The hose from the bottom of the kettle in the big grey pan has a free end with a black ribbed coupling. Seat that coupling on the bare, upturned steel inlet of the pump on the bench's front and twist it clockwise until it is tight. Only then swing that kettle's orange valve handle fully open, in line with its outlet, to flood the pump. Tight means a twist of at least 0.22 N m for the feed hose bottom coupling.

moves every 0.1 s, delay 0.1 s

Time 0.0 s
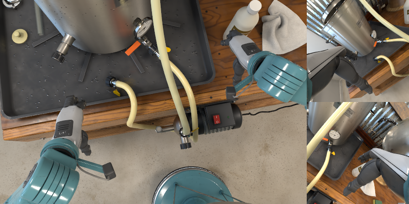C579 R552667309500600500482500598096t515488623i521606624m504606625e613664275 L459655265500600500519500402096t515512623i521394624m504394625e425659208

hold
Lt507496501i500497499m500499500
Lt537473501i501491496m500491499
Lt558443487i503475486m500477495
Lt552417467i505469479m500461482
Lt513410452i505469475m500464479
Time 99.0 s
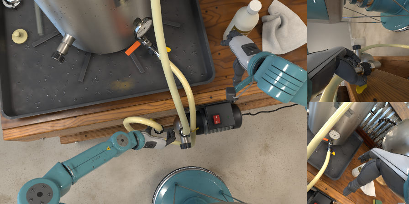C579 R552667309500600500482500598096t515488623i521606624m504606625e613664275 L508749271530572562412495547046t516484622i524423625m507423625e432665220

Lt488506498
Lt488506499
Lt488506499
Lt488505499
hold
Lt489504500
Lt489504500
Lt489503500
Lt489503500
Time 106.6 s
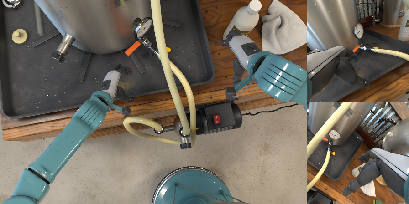C579 R552667309500600500482500598096t515488623i521606624m504606625e612664275 L479713306548587513521503402079t515500625i524406625m507406625e429650215

L492498518504484492500
L492498518504484492500
L493499519505484493500
L497504522504488495500
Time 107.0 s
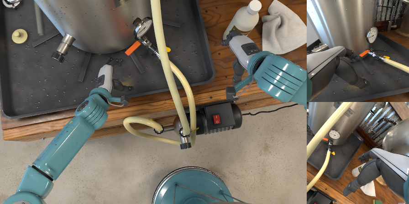C579 R552667309500600500482500598096t515488623i521606624m504606625e612664275 L475712315552580530544505410079t515500625i524406625m507406625e429657216

L503510525502493497500
L507512523501497498500
L508511519
L508508513
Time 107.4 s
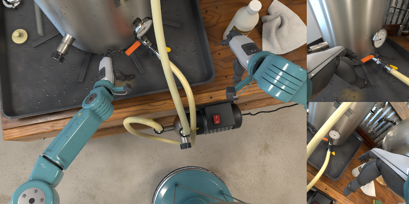C579 R552667309500600500482500598096t515488623i521606624m504606625e612664275 L477716325553576537552505415079t515500625i524406625m507406625e434662224

L509505509
L506502505
hold
L500500501
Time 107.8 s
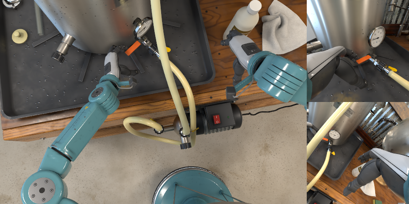C579 R552667309500600500482500598096t515488623i521606624m504606625e612664275 L479718328553576537552505415079t515500625i524406625m507406625e436663226

hold
L501500500
L502499497e499496499
L503498494500501500500
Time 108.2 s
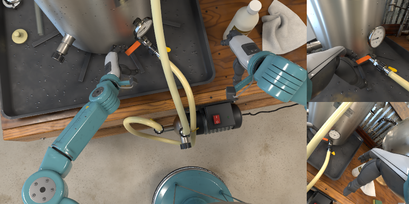C579 R552667309500600500482500598096t515488623i521606624m504606625e612664275 L480718328553576537552505415079t515500625i524406625m507406625e436663226

L505497491499504501500
L507499487498508502500
L510499486498510502500
L512499486498510502500i500507502
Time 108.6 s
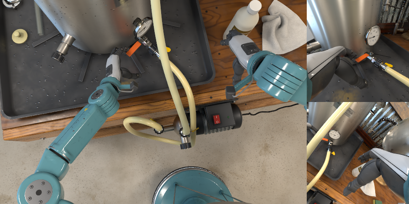C579 R552667309500600500482500598096t515488623i521606624m504606625e612664275 L482718323554578531545505411083t515500625i524400624m507406625e435660225

L515499488498511502500i500509502
L517499489498512503500i501511502
L519499491498512503500i501512502
L520499494497512503500i501512502
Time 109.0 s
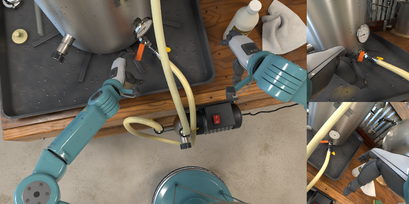C579 R552667309500600500482500598096t515488623i521606624m504606625e612664275 L488717319555581521531504405081t515500625i523403625m507406625e436655226

L520499497497513503500
L521499500498513503500i502509501e512491511
L521498503499512503500
L520498505499512503500i503503500
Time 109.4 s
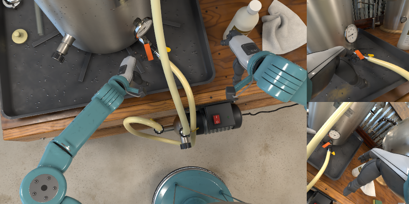C579 R552667309500600500482500598096t515488623i521606624m504606625e612664275 L495717318553584509515501401076t515501625i522412626m507406625e441651230

L517498507499511502500i503500500
L515499507499509502500i503497500
L511499506500507502500i503495499
L509499505500506501500i503494499
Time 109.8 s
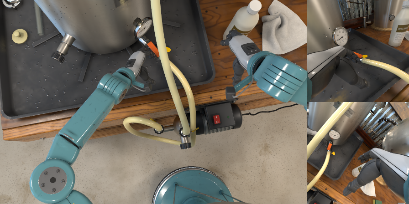C579 R552667309500600500482500598096t515488623i521606624m504606625e612664275 L500717321551586501502500400076t515501625i524413626m507406625e444655234

L507499504500504500500i502493499
L506499503500503500500i502492499
L505499502i502491499
Li502490499
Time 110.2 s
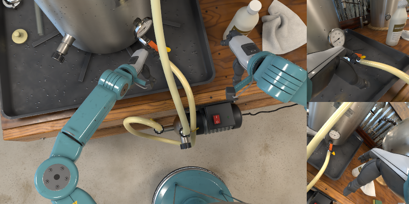C579 R552667309500600500482500598096t515488623i521606624m504606625e612664275 L501717321551586499499499400076t515501625i523412626m507406625e445656235

Li503489499
Li503488499
L503499502t500502500i503485498m500498500
L500498499t500508500i504477496m500492500
L496496495t500511498i504474494m500488500
L490491490i503475493
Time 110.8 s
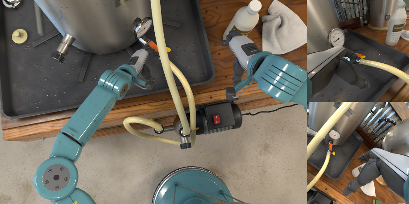C579 R552667309500600500482500598096t515488623i521606624m504606625e612664275 L500717320550586498499499400087t515505625i524405627m507402625e444656234

L485483487i503479491e484489484
L479477480i501490495e479486477
L473473475i498506503e476486471
L470471473i498509504
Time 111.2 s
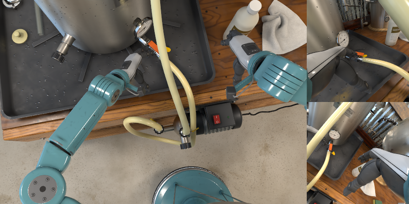C579 R552667309500600500482500598096t515488623i521606624m504606625e612664275 L493709313551586499498500400096t515512623i526385620m507394625e435651224

L471470474
L475474477i499503501
L480479482
L486486487
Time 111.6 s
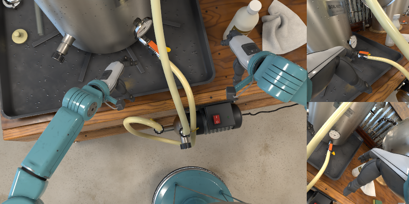C579 R552667309500600500482500598096t515488623i521606624m504606625e613664275 L481698303551586499498500400096t515512623i524395625m507394625e427648212

L491490492
L495495496
hold
L500500500
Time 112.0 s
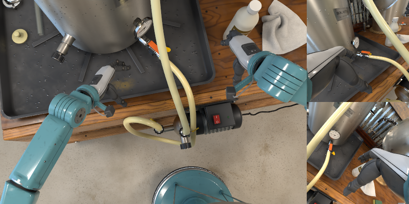C579 R552667309500600500482500598096t515488623i521606624m504606625e612664275 L478694300551586499498499400096t515512623i523397625m507394625e426648209

hold
hold
hold
hold
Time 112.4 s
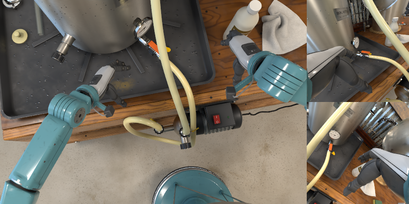C579 R552667309500600500482500598096t515488623i521606624m504606625e612664275 L478694300551586498498499400096t515512623i523397625m507394625e426648209

hold
hold
hold
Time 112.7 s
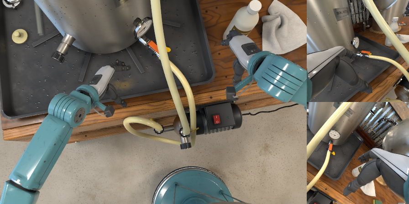C579 R552667309500600500482500598096t515488623i521606624m504606625e612664275 L478694300551586498498499400096t515512623i523397625m507394625e426648209

hold
hold
hold
hold
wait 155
done
